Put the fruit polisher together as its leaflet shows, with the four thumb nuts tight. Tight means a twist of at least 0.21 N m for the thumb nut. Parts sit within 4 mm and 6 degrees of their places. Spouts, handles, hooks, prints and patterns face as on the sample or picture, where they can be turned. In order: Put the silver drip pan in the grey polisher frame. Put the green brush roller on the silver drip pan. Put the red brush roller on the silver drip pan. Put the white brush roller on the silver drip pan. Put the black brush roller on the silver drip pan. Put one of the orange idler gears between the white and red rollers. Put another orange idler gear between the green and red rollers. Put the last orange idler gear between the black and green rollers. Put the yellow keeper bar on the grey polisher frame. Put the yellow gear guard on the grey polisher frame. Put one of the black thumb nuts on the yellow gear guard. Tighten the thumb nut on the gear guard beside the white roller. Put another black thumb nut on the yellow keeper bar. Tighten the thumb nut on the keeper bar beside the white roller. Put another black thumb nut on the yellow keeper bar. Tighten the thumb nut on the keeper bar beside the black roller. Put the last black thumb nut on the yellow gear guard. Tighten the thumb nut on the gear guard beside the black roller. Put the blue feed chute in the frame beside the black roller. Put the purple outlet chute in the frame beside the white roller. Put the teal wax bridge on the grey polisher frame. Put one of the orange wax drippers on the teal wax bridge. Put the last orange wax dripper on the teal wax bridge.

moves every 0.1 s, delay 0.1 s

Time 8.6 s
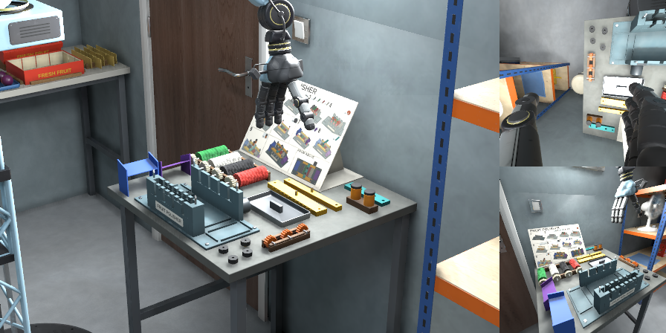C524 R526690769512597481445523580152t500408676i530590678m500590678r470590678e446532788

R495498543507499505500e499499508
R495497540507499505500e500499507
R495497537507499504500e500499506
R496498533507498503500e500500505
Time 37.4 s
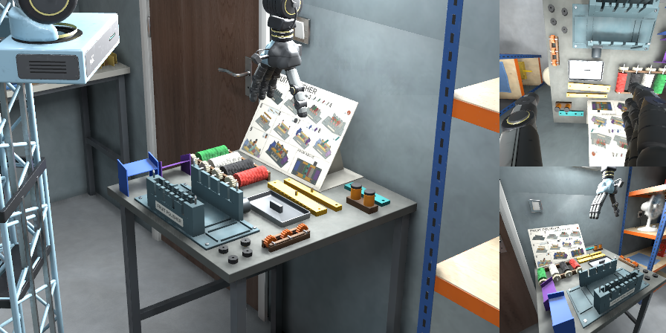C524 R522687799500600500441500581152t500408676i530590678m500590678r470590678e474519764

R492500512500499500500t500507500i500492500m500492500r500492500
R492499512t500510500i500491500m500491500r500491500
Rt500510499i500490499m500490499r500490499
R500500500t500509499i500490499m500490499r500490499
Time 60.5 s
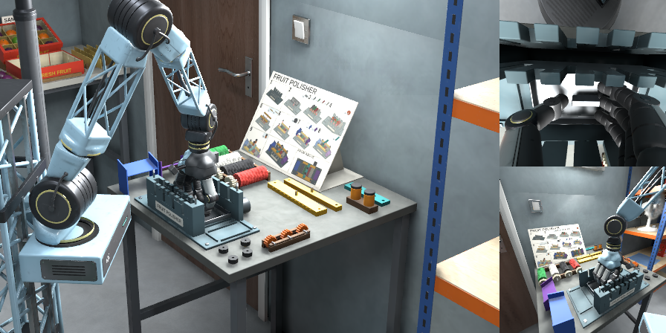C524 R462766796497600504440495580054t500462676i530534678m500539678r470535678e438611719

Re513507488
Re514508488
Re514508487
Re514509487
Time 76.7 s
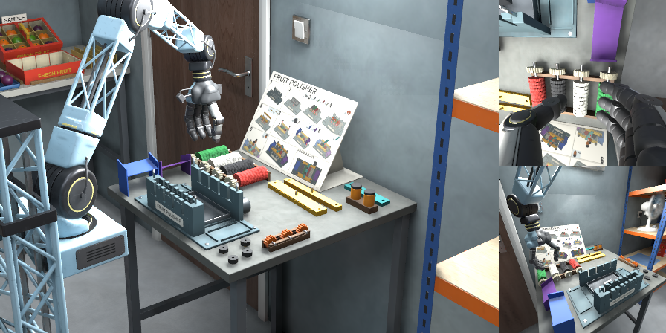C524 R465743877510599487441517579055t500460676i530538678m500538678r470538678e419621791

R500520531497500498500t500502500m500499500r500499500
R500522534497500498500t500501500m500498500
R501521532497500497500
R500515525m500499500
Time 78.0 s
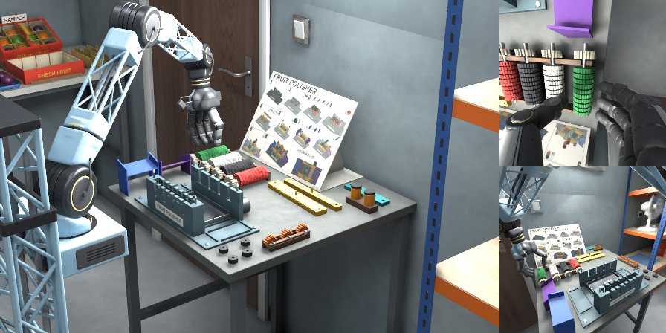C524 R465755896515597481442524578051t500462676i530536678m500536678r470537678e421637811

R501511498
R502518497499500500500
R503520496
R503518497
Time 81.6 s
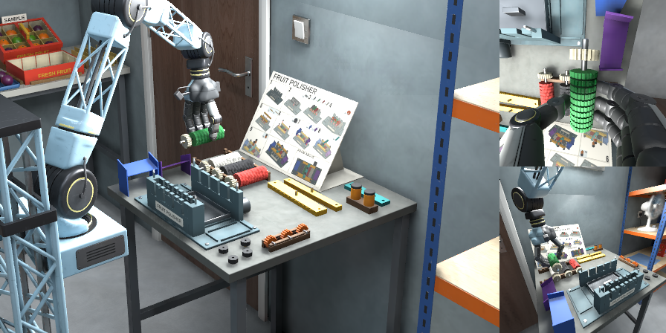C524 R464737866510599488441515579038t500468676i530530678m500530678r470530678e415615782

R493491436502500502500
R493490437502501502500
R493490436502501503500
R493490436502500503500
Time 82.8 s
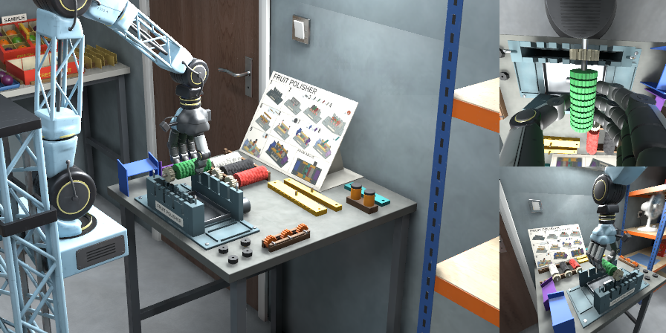C524 R458738802501600500440500580038t500468676i530530678m500530678r470530678e390599739

R500505500
R500501500
hold
hold
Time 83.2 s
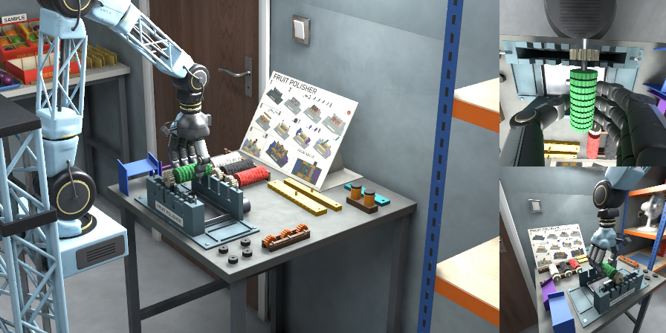C524 R458740802500600500440500580038t500468676i530530678m500530678r470530678e391599741

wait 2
R500505501
R500511501
R500519501
R500523500
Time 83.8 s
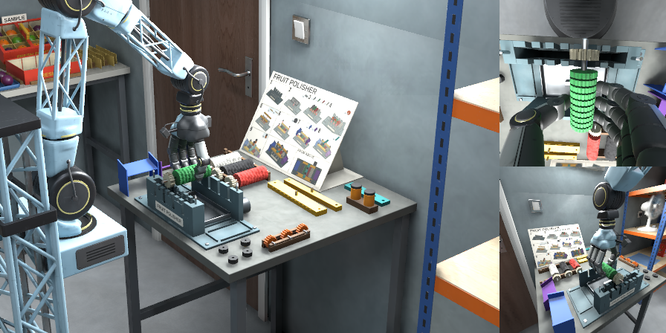C524 R458742802500600500440500580038t500468676i530530678m500530678r470530678e393600742

R500525500
R500524500
R500519500
R500513500
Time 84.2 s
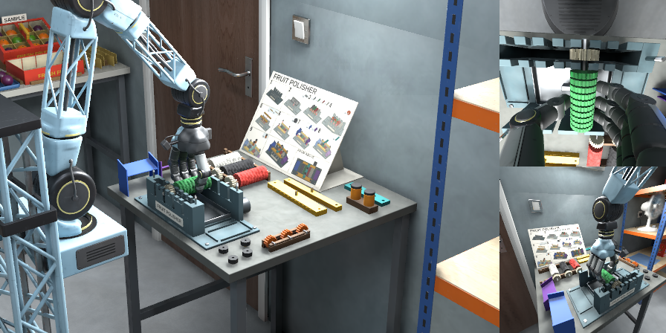C524 R458752803500600500440500580038t500468676i530530678m500530678r470530678e399601746

R500507500
R500505499
hold
hold
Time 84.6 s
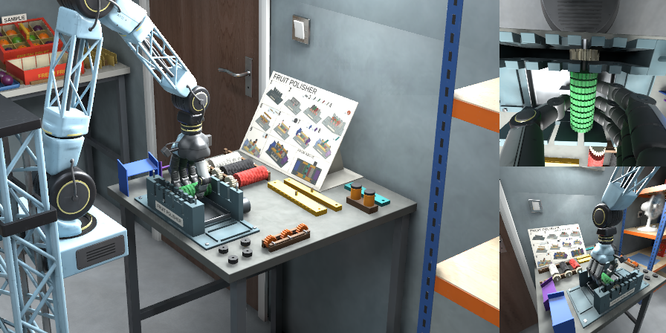C524 R458756803500600500440500580038t500468676i530530678m500530678r470530678e402602749

hold
R500500500t500515496i500491498m500492498r500492498
Rt500505499i500497499m500497499r500497499
Rt500499500i500501500m500501500r500501500
hold
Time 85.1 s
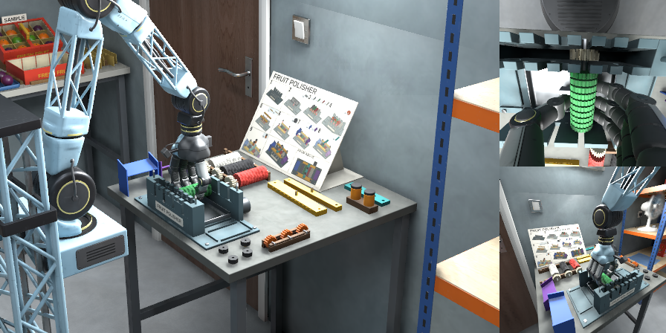C524 R458757803500600500440500580039t500468676i530530679m500530678r470531678e402602749

Ri500501500m500501500r500501500
Rt500499500i500501500m500501500r500501500
Rt500497500i500503500m500503500r500503500
Rt500496500i500503500m500503500r500503500
Rt500497500i500503500
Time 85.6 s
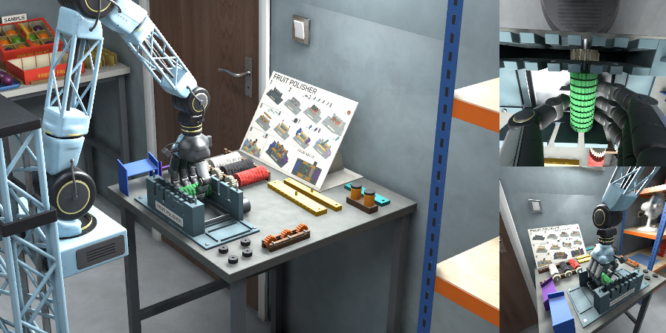C524 R458757803500600500440500580045t500465676i530533679m500533678r470534678e402602749

Rt500499500
R500499500
R500493500
R500485500
R499476500501500500500
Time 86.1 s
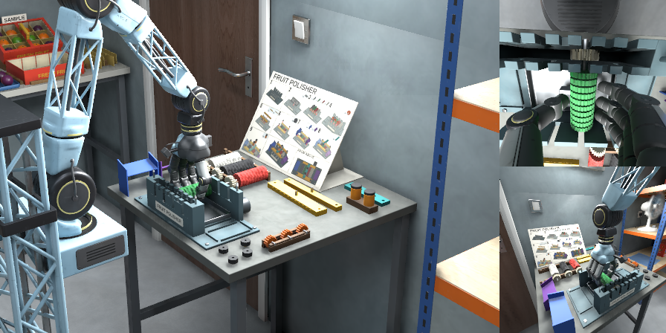C524 R458756803500600500440500580049t500463676i530535679m500535678r470535678e402602748

R500469500
R503466502502500502500
R508468507503500503500
R519480517504500503500
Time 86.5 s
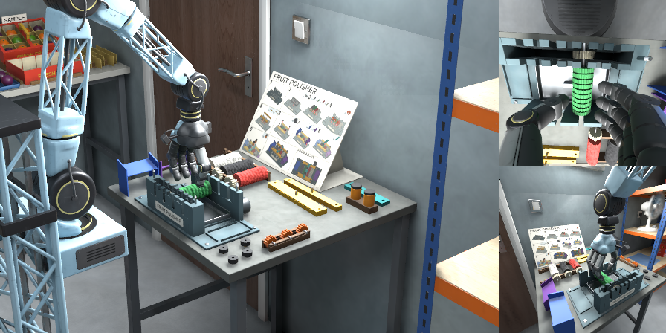C524 R458744803500600502440498580049t500463676i530535679m500535678r470535678e394600742

R529494527504500504500
R539509537505500504500
R544517542505500504500
R545519544505500503500
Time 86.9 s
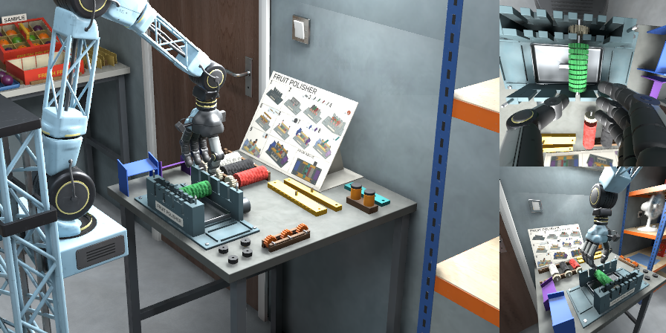C524 R468740813494600507440491580049t500463676i530535679m500535678r470535678e403602748

R546520545506500503500
R546519544506500503500e550525532
R544519542506500503500
R538517538505500502500
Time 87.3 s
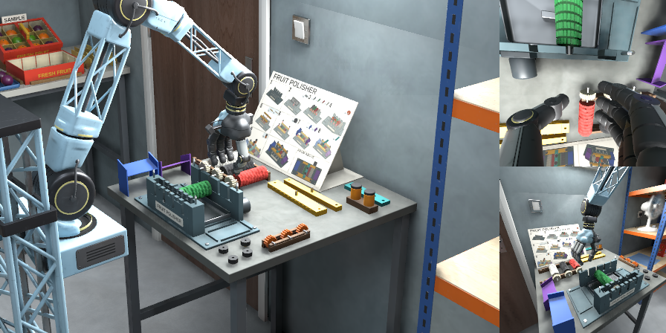C524 R486748831489598514441482579049t500463676i530535679m500535678r470535678e424611761

R532514531504501502500
R523509522504500501500
R515506515
R508503509502500500500
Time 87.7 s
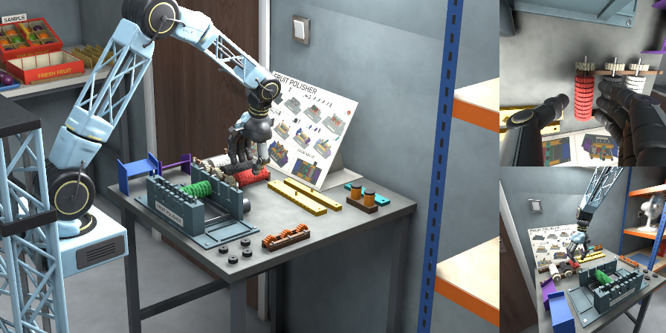C524 R499753845484597519442476578049t500463676i530535679m500535678r470535678e439620770

R504502505
R503501503
hold
hold
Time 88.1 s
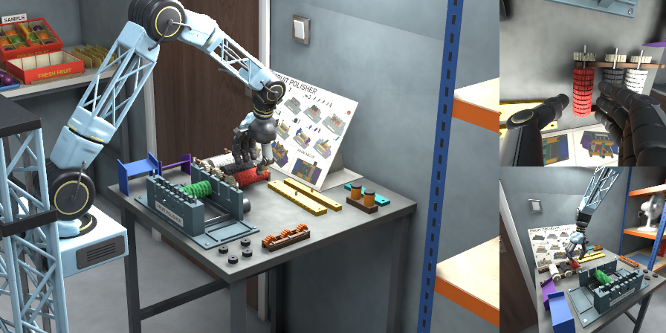C524 R502754847484597520442474577049t500463676i530535679m500535678r470535678e441622771

hold
hold
R499505501t500499500m500501500r500501500
R499511503
R498519505500499500500
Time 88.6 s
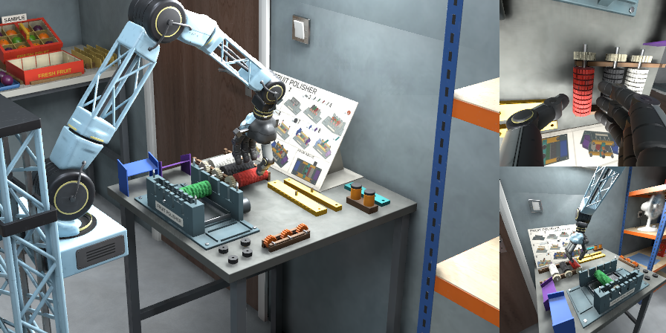C524 R502756848484597521442474577049t500463676i530535679m500535678r470535678e441622771

R497522506
R497520505
R498514503
R499508502
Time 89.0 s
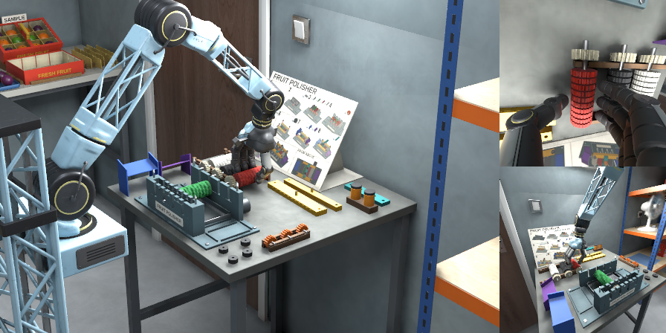C524 R501764850484597520441474577050t500462676i530535679m500536678r470536678e445625774

R499505501
hold
hold
R500500500
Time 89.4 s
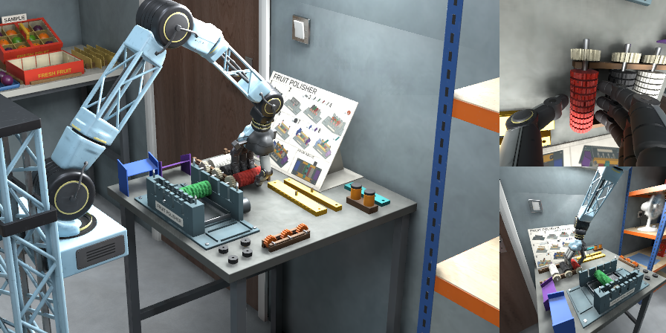C524 R501766850484597521441474577050t500462676i530535679m500536678r470536678e446626775

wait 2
Rt500504500i500495500m500496500r500496500
Rt500505500i500494500m500494500r500494500
Rt500505500i500494500
Rt500506500i500493500m500494500r500494500
Rt500501500i500499499m500499500r500494500
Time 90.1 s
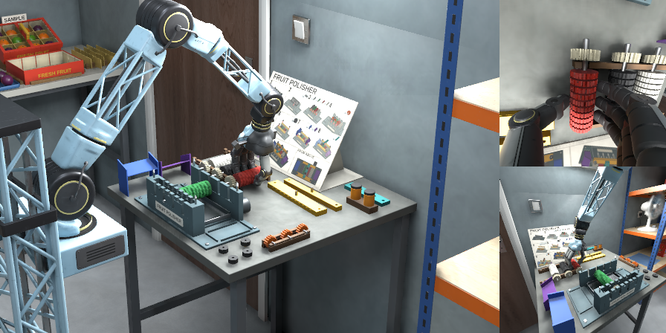C524 R501766850484597521441474577041t500466676i530531679m500531679r470531679e446626775

Rt500507498i500495498m500496499r500496499
Rt500515495i500491497m500492497r500493497
Rt500521493i500488497m500489497r500490497
R500496500r500490497
R500490500i500488497
R500479500
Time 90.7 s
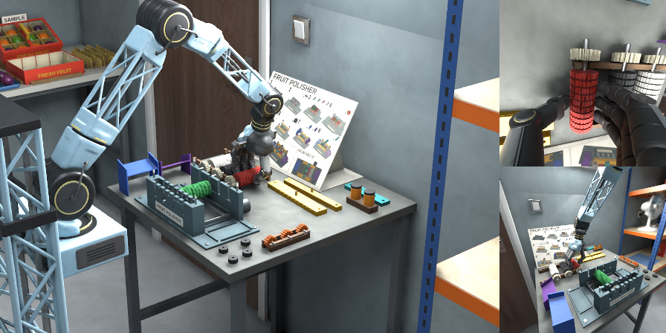C524 R501765850484597520441474577039t500468676i530530678m500530678r470530678e445626775

R500469500
R500460499502500501500
R500457498503500502500e486486486
R496462490505500504500e486486482
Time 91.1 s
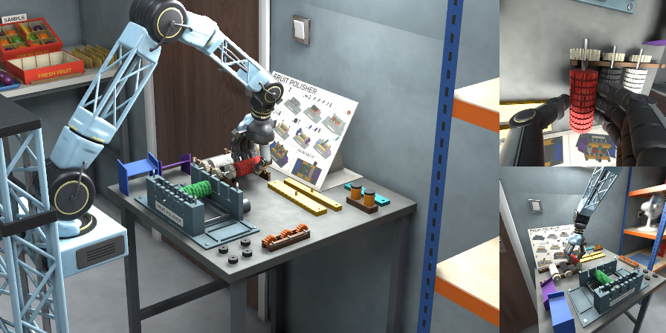C524 R501754850484596521441473576039t500468676i530530678m500530678r470530678e441622771

R488470480505500505500
R480480465506500505500
R474487454507500505500
R471493447507500506500
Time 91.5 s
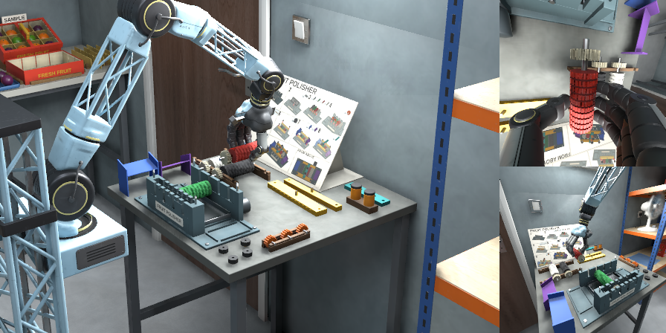C524 R496741843479594528443465574039t500468676i530530678m500530678r470530678e435615762

R469495445507500506500
R468496444507500506500
R468496444507500506500
R469497445506500506500
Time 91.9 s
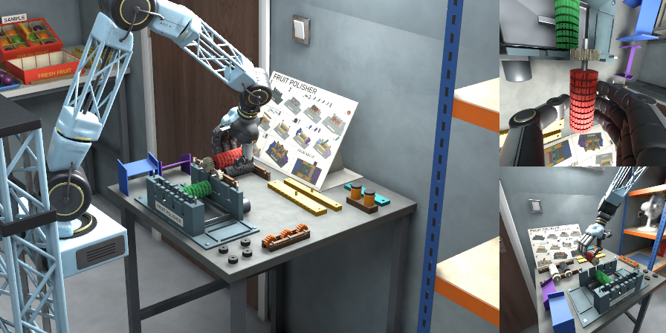C524 R484739821473589538446454570039t500468676i530530678m500530678r470530678e425608747

R470498447506500506500e477490484
R472499453506500506500e482493490
R477500461506499506500e489496493
R484503470504499504500e495499496
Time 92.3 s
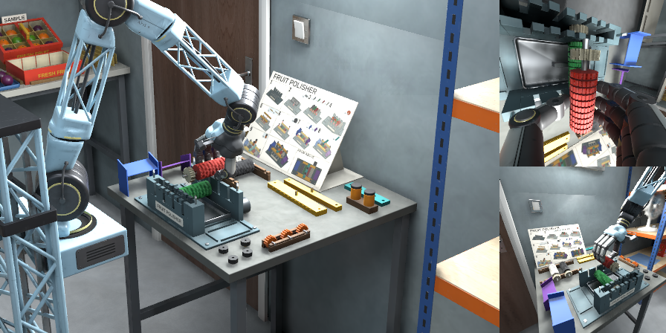C524 R472738800467582546450443566039t500468676i530530678m500530678r470530678e415603740

R489504480502499503500
R493504488
R497504493
R499504497
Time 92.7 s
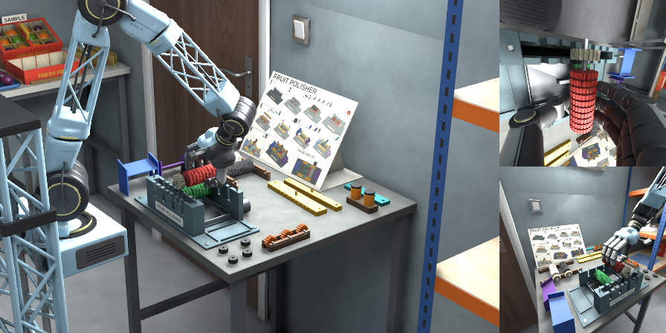C524 R467739791463579549452439563039t500468676i530530678m500530678r470530678e413603738

hold
hold
hold
hold
hold
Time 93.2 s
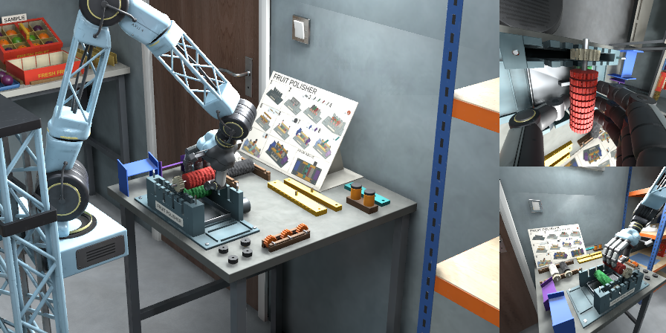C524 R467740791463579549452439563039t500468676i530530678m500530678r470530678e414603738

R499504501
R499510502
R499519502
R500524501
R500526500
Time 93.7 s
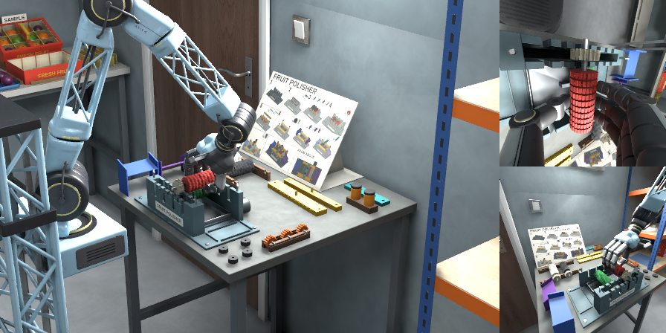C524 R466744791463579549452439563039t500468676i530530678m500530678r470530678e417604739

R500525500
R500521499
R500515499e513506506
R500509500e507504506
